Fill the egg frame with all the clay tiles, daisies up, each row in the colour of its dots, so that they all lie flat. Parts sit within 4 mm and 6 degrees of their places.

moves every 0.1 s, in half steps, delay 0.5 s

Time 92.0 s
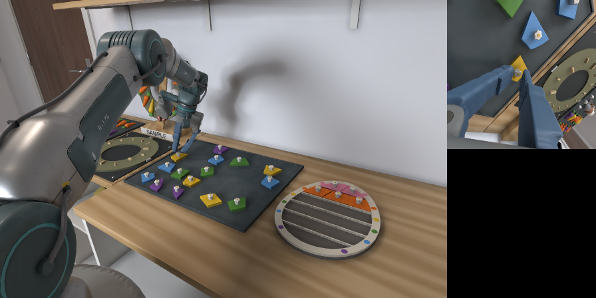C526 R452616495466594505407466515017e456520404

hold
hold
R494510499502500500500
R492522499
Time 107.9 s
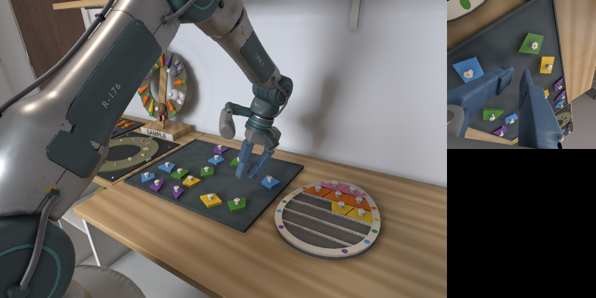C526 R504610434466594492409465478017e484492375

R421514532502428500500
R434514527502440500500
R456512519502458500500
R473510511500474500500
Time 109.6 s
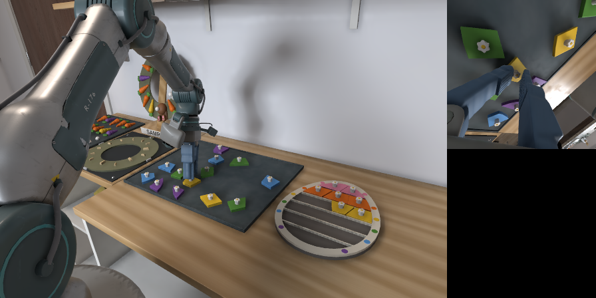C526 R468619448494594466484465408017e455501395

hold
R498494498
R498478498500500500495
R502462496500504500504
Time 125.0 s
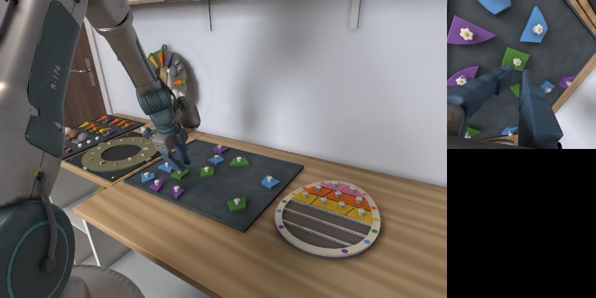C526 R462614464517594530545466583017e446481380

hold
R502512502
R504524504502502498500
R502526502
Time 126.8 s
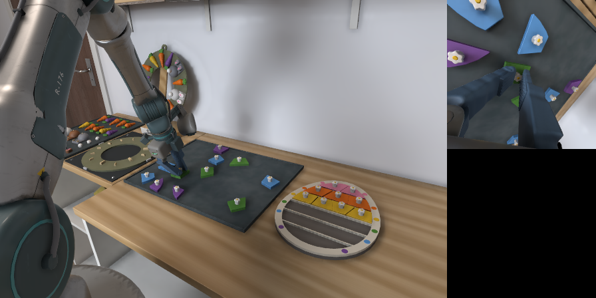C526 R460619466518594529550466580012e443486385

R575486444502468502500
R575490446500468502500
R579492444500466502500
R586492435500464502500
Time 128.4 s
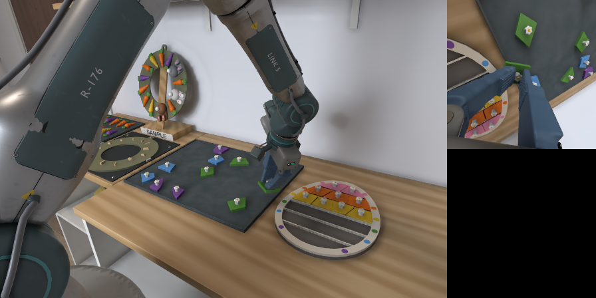C526 R526609421480593531470464588013e489480356

R576512440498468500500
R552512458498478500500
R532510477498488500500
R513504489500494500500
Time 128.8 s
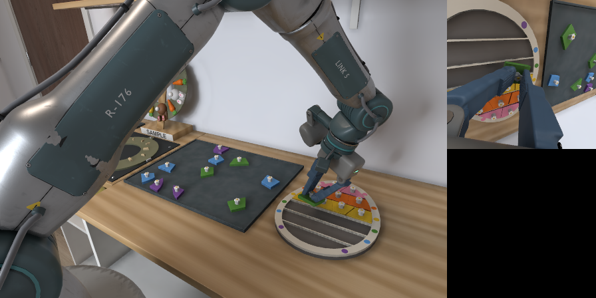C526 R549609405469592522445463575013e504490351

hold
hold
R498498500
hold
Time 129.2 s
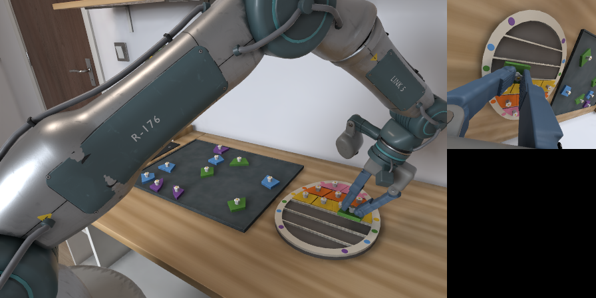C526 R566612393464592514429463560013e515502348

hold
hold
R498510498
R500520498498500500500
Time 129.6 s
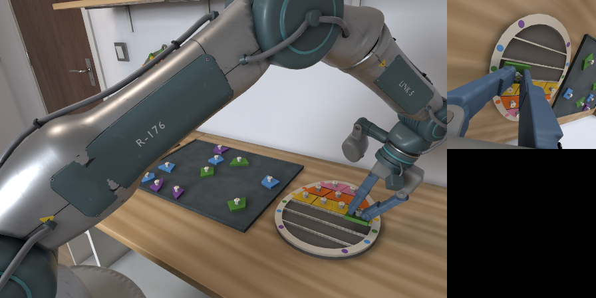C526 R568612391463592513428463558013e517504348

R500526498
R500518498
R498512498
R498506498
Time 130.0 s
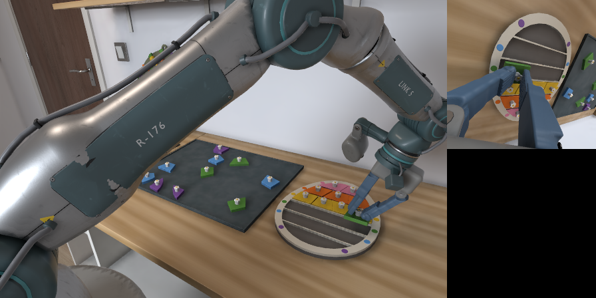C526 R568613392463592513428463559013e517504348

R502502500
R504500502502500498500
R502502500511500493500
R500504498521500486500
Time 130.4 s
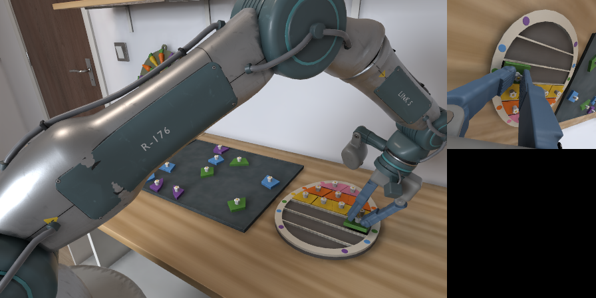C526 R568618392463592512428464559013e518507349

R500502496517500486500
R498502496506500495510
R498500498500500500504
hold
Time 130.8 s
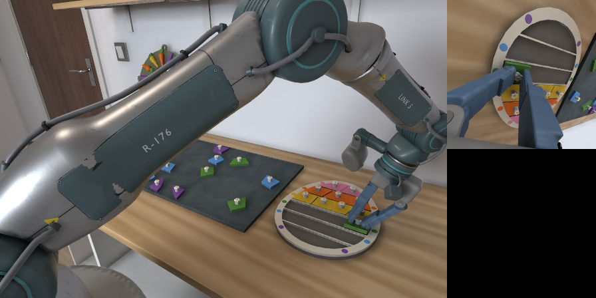C526 R568619392464592513428464559013e519508349

R498498498
hold
hold
hold
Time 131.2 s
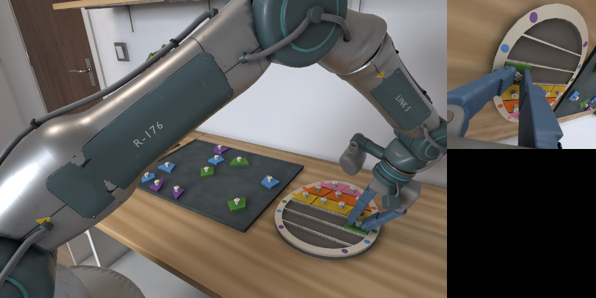C526 R568620392470593521425463555015e517503346

hold
R498478498
R494462499500498500500
R484458504500484500500
R469470507500466500500
R453478515500444500500
R442480518500428500500
R436484521500420500500
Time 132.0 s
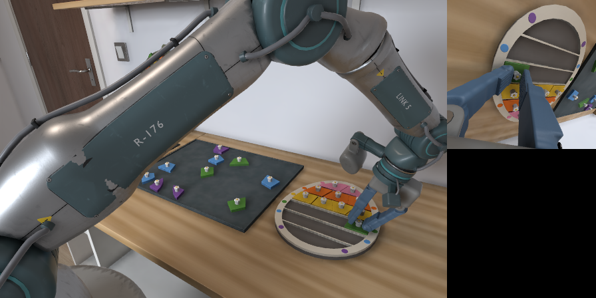C526 R568617392470593521425463555017e517503346

R436488521500418498500
R436494519500418498500
R436496519500420500500
R438496520500420500500
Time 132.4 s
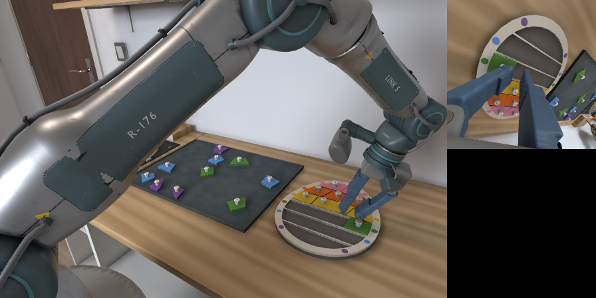C526 R561612394465593512413463532017e513499348

R438496520500420500500
R438496520500420500500
R440498520500420500500
R440500522500418500500
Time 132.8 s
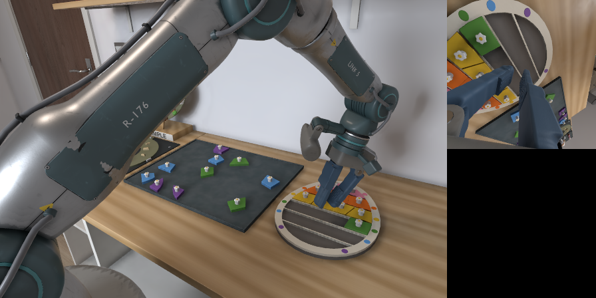C526 R549610398466594492409465478017e506497357

R440498522500418500500
R440498524500420500500
R442498524500420500500
R442500524500420500500
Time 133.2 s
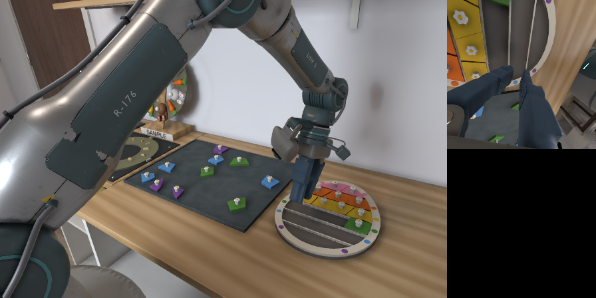C526 R536610402475593474436464432017e497493365

R440502524502420500500
R440506526502420500500
R442508526502422500500
R448512523500430500500
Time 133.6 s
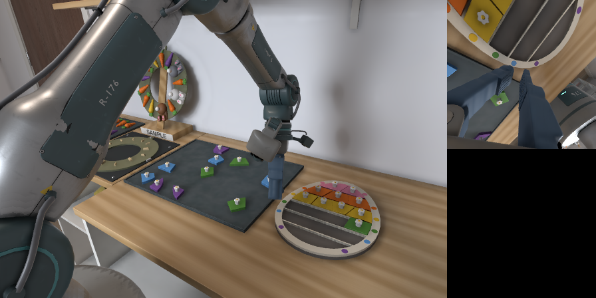C526 R524610407493594465484465408017e485489371

R456514521500440500500
R469514513500458500500
R481510508500476500500
R492504503502490500500
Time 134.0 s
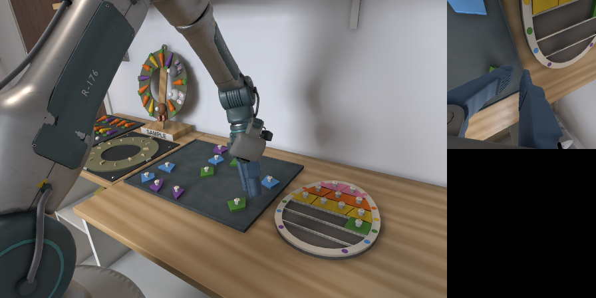C526 R512612413513594468537465414017e473484374

R496500498502496500500
hold
R498498498
hold
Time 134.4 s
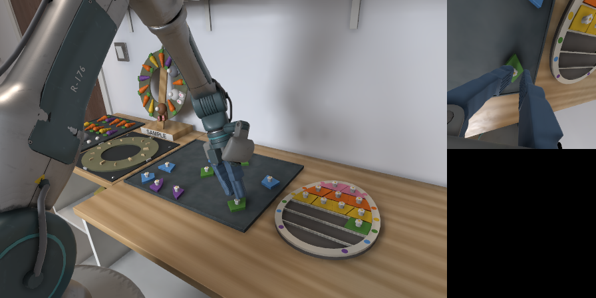C526 R504615416524594475566465434017e465482375

hold
hold
R501510494
R503522492498500502500
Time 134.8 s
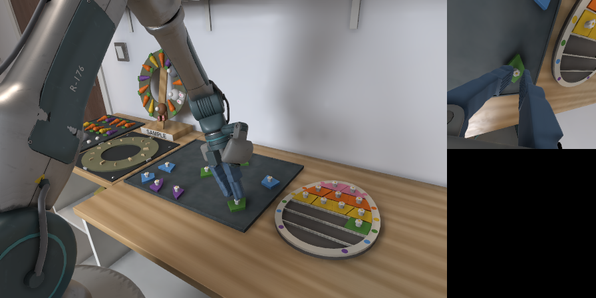C526 R504615417525594476568465436017e464481375

R503524492
R502514498500500500500
hold
R498500498502500500492
hold
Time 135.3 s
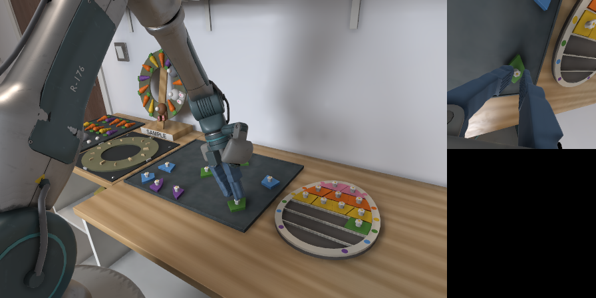C526 R504616417525594476568465436017e464482376

hold
hold
hold
hold
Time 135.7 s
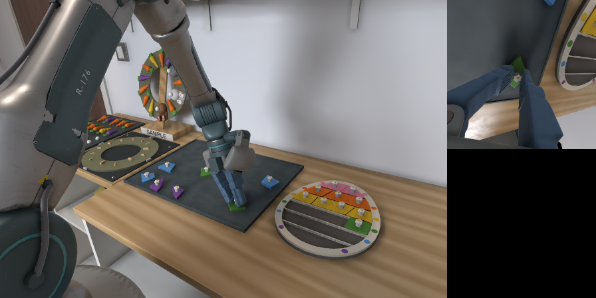C526 R505620416524594475568465436017e466484378

R500494496500500500495
R500478496500500500504
R500462496500504500500
R506460495500516500500
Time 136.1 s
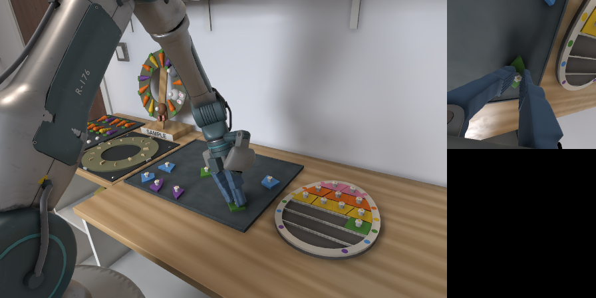C526 R504620416524594476569466436013e466484377

R513472493500532500500
R523480488502554500500
R529482485502570500500
R532482483502578500500
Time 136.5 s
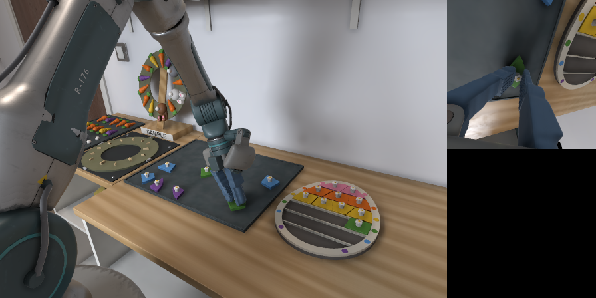C526 R505618416524594476568466436013e465483377

R532486483502578500500
R532488483502578500500
R532490483502578500500
R533492485502578498500
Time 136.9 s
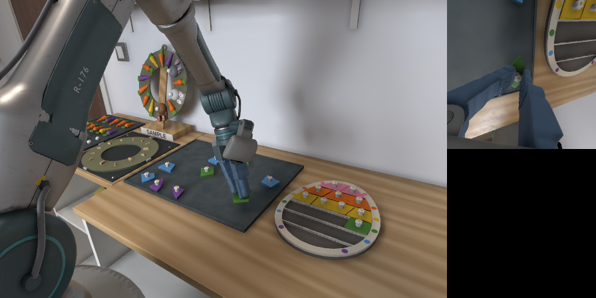C526 R508613415517594471548466419013e467482374

R533492487502578498500
R533494487502578498500
R535496486502578498500
R535496486502578498500
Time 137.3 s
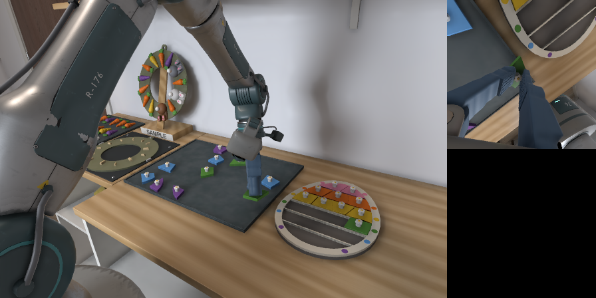C526 R515610412499594467497467406013e476485373

R535494486502578498500
R533494487500578498500
R535496488500578498500
R537496490500578498500
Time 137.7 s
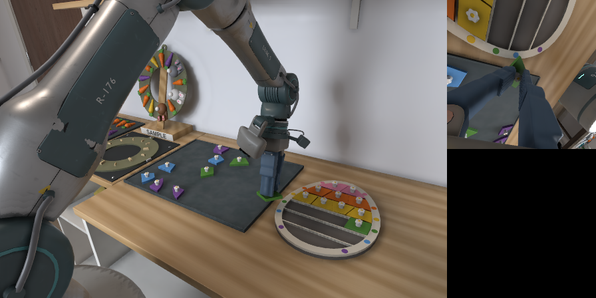C526 R522609409483595473446468422013e485487370

R537496488502578498500
R535496488500578498500
R537496488500578498500
R539496488500578498500
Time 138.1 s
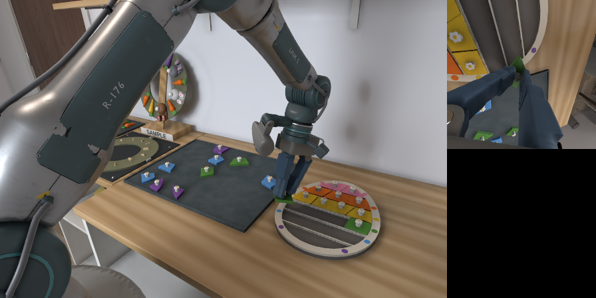C526 R529609407473595485413469463013e492488365

R539496486500578498500
R539496488500578498500
R539498488498580500500
R539500488498580500500
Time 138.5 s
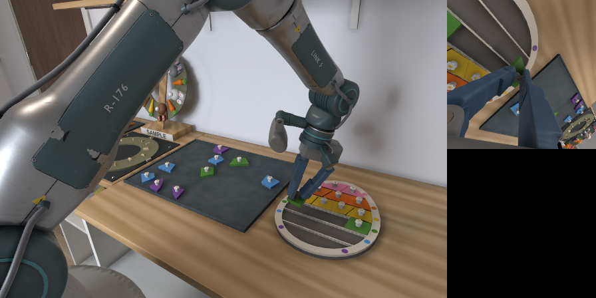C526 R537609405470595501406470515013e497488359

R541502486498578500500
R541502486498578500500
R539506486500578500500
R535508488500570500500
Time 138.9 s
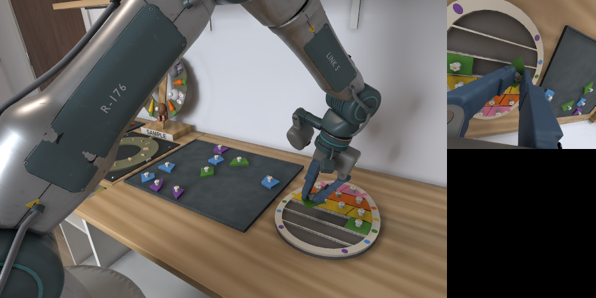C526 R546609404476596516428472563013e499486353

R529510489500558500500
R521510492498540500500
R512506495498524498500
R506502497500512498500
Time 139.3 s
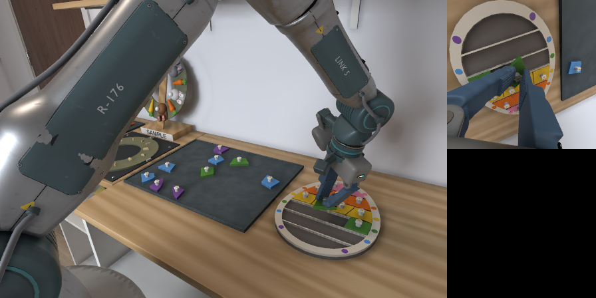C526 R554610401486596524473473592013e501485348

hold
hold
hold
hold
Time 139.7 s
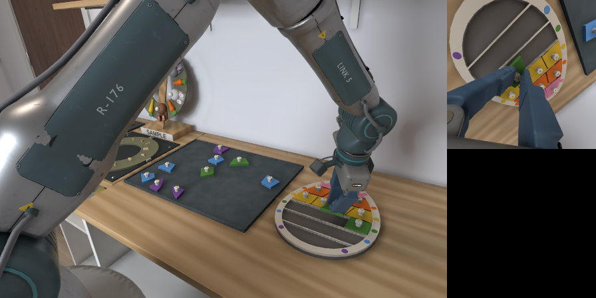C526 R560613400496596527509474596013e501485347

R498508496498502502500
R497520494
R498524496
R498518498
R498512498
R500506498
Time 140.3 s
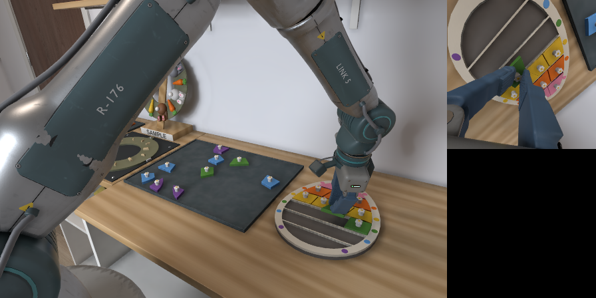C526 R560613400497596527512473596013e501485347

R502502500
R504498502502500498500
R502500502511500491500
R500502498519500486500
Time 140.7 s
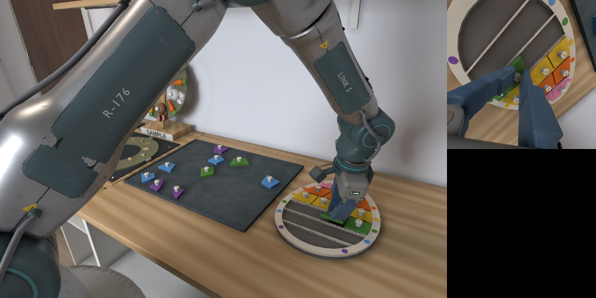C526 R560617399497596526513474596013e503487348

R499502494517500488500
R497502494508500495510
R498500496500500500504
hold
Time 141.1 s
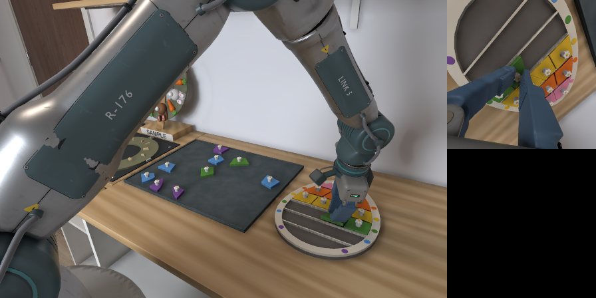C526 R561619400497596527513473596013e504488348

R498498498500500500500
hold
hold
hold
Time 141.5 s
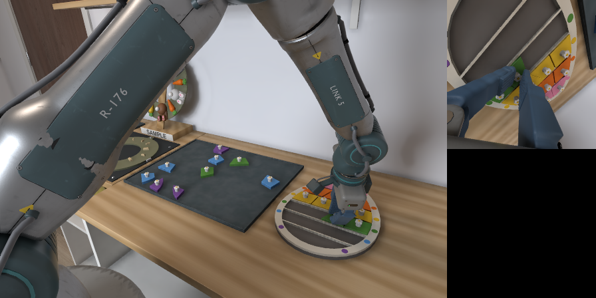C526 R561620399504593536511464593013e504487346

hold
hold
hold
hold
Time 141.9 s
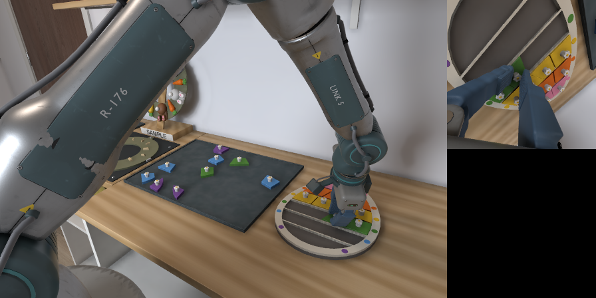C526 R561620399504593536511464593017e503486346

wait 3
R498480500
R496462502500498500500
R489458511500484500500
R480470524500464502500
R468480541500440502500
R457484555500424502500
R450484561498416502500
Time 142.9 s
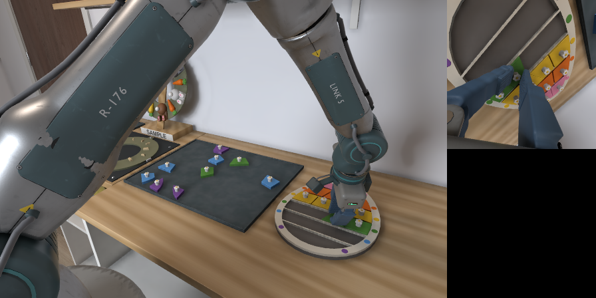C526 R561618399504593535511464593017e503486346

R450488559498414504500
R452492559498414504500
R454494557498416502500
R454494557498416502500
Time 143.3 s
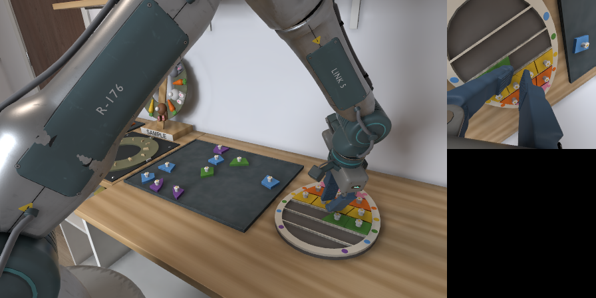C526 R556612406492593535483465592017e501485347

R453496555498416502500
R455498555498414502500
R455498555496414500500
R457498555496416500500
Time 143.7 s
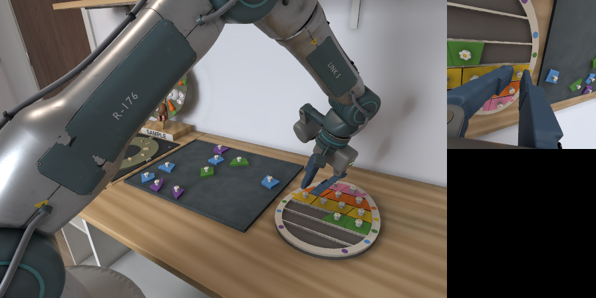C526 R546611418472594522434465566017e502492357

R458498557498416500500
R460498556498416498500
R460498556498416498500
R462498556498416498500
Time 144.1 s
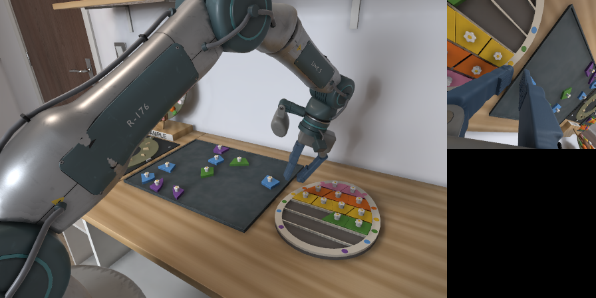C526 R537610430464593500408465517017e501502369

R464500556498414498500
R462500556498414496500
R462500558498416496500
R464500560500416496500
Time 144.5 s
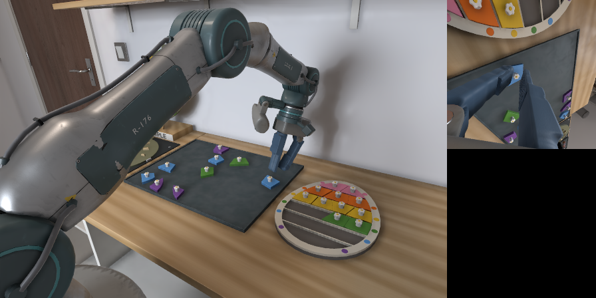C526 R529610442472593478414465462017e495514383

R464504560500414496500
R464506560502414496500
R464508560502416496500
R468510556502426496500
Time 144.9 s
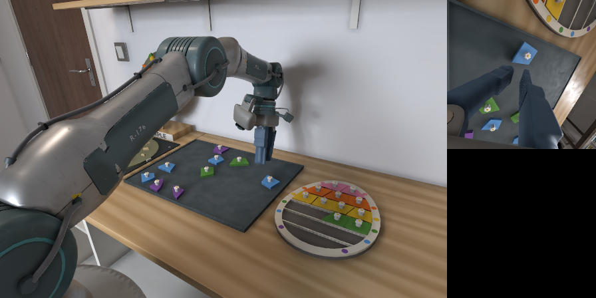C526 R521611454491593464451465420017e485524395

R471512547502438496500
R481512532502456498500
R488508519502472498500
R493504507502486500500
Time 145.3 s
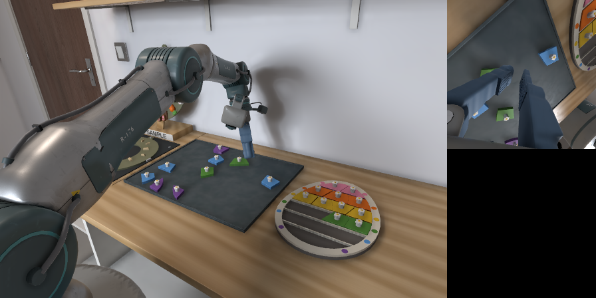C526 R514612467515593466505465406017e473529402

R496500502
hold
hold
hold
